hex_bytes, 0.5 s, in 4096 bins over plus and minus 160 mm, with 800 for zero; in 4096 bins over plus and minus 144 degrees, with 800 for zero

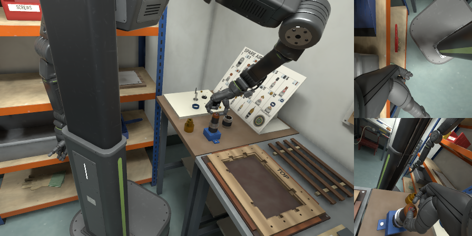R 197 464 750, -5 99 -13, -98 -2 22, 11, tips 15 22 91, 14 55 92, 5 36 59, -8 35 52, -18 33 47. L -480 750 744, -36 58 -73, -12 -81 -58, 81, tips 13 10 103, 18 -89 104, 3 -90 105, -11 -90 102, -24 -88 86. Base. Camera 1375, 5 55 83, 100 -9 0

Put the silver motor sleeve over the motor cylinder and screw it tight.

8107FC779800800800DCC8008008007FD8007F38007FE80D8007FF8137FE808810800800800800800800000800800800800800800800800800800800800800800800800800800
